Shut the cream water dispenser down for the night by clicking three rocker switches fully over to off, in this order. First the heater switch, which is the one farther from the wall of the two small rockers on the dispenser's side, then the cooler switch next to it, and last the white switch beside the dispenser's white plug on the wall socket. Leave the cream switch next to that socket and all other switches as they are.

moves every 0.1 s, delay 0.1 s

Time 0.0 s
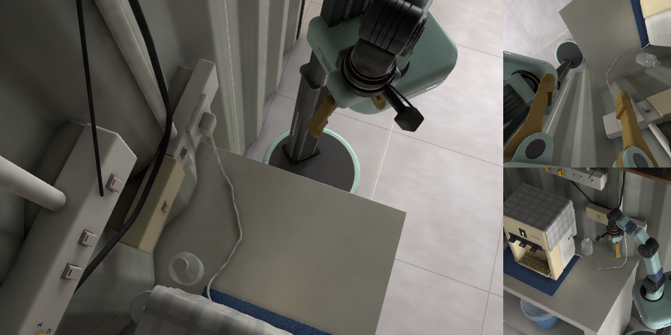C572 R535657325500600500409500458100e558619365

hold
R500502500
R500507500e500507500
R500514500e500516500
R500521500e500521500
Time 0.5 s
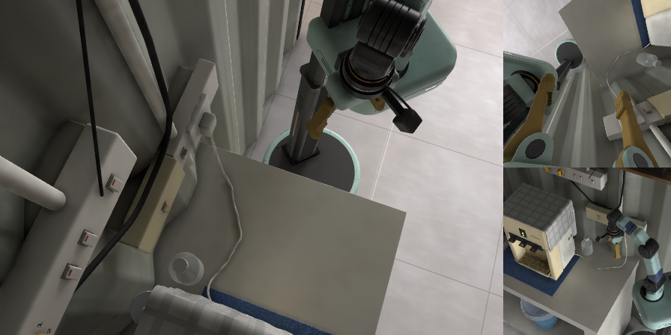C572 R535660325500600500409500458100e559622365

R500526500e501521502
R500525500e501521502
R500523500e501521501
R500522500e500521500
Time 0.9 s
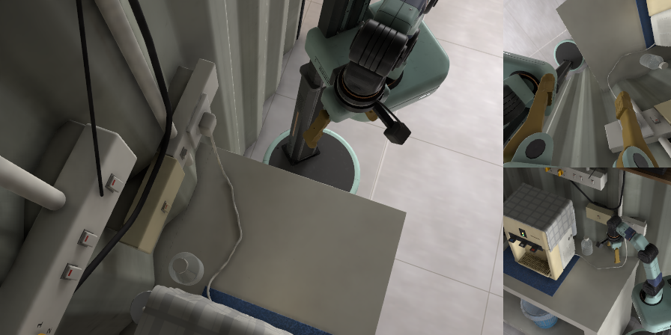C572 R535671325500600500409500458100e559631365

R500521500e500521500
R500520500e500521500
R500520500e500521500
R500521500e500521500
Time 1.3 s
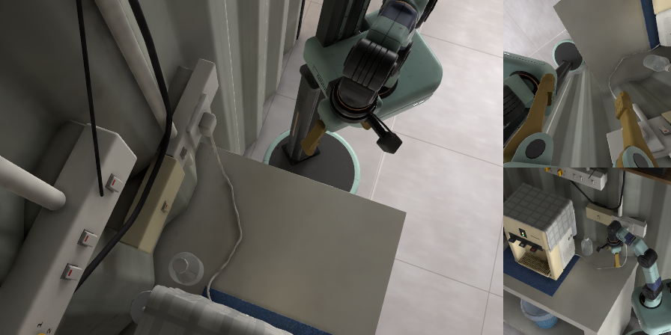C572 R535680325500600500409500458100e559640365

R500521500e500521500
R500520500e500521500
R500517500e499521498
R500511500e498519497
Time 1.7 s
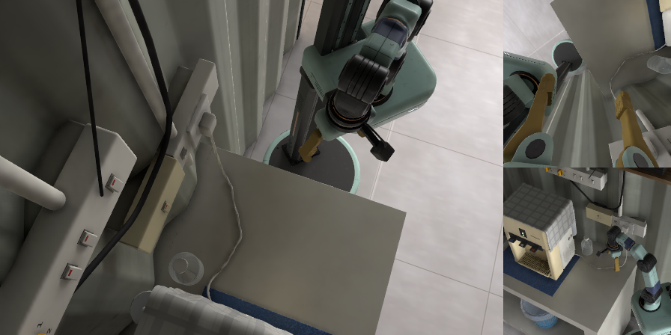C572 R535689325500600500409500458100e559649365

hold
hold
hold
hold
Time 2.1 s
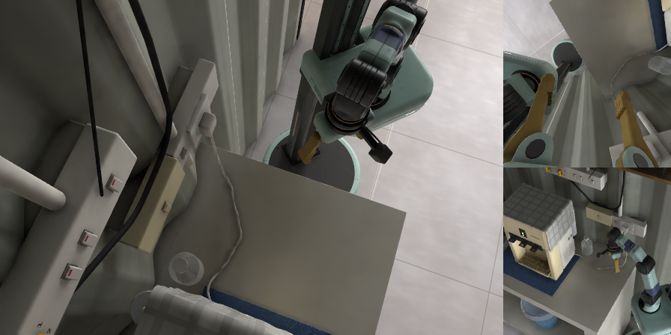C572 R535690325500600500409500458100e558652365

hold
R495503493496502500460
R488507486492504499460
R481510479488505498460
R477511474485506498500
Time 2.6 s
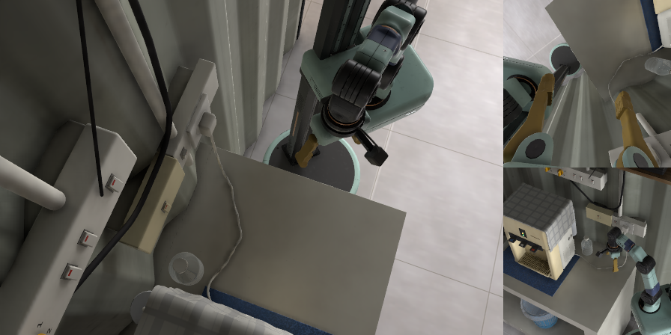C572 R532691321501600493408498461100e557652364

R475511472483507499500
R475511472482508499460
R475511472482508499460
R475510472483508499460
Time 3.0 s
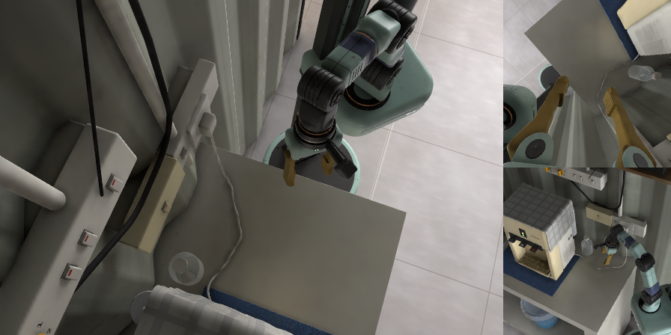C572 R522696309503595469404494472060e553653364

R474510471483508499460
R474510471483509499460
R475510472483509499460
R475510472483509499500
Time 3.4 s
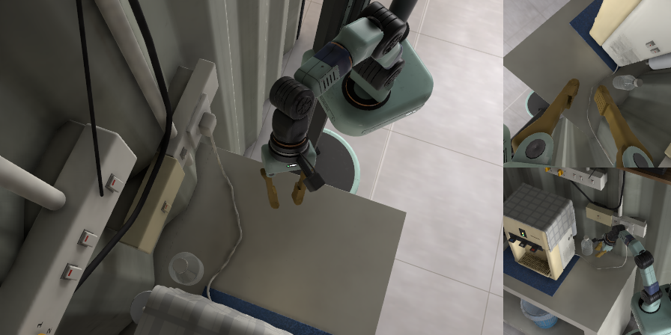C572 R511701297500585447401491486014e548655362

R475509472483509500500
R475508472483510500500
R475508473484511500500
R476508473484511499500
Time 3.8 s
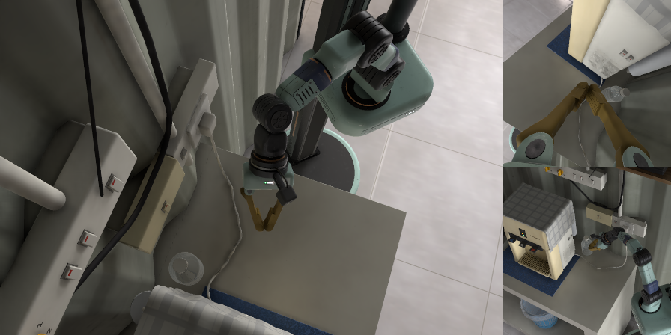C572 R500705285493570429400491501000e543658358

R476508472485512499500
R476507472485513500500
R477506472486513500500
R477506473487513499500
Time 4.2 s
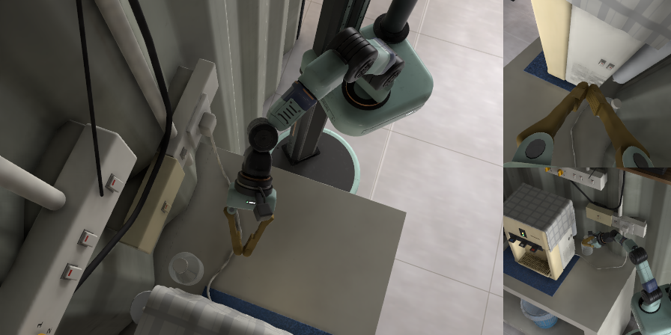C572 R490708273481554418402495520000e538663353

R481504477489511499500
R486502483492509500500
R493501491
R498500497498502500500
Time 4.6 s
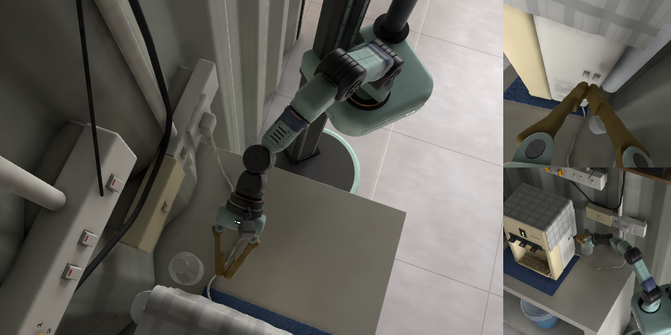C572 R483710265469543415406500534000e536668348

hold
hold
R501506495
R501513489
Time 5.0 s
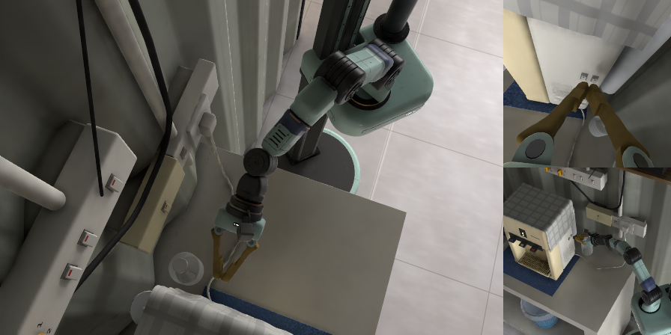C572 R483710265468542415406500535000e536669348

R499517485500501501500
R498516483
R497510484
R495505486
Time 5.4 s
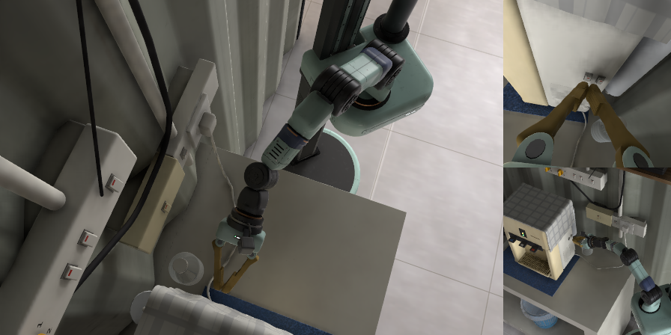C572 R483717258468542415407499536000e534676343

R495501488
R496500490
R498499494
R499501498
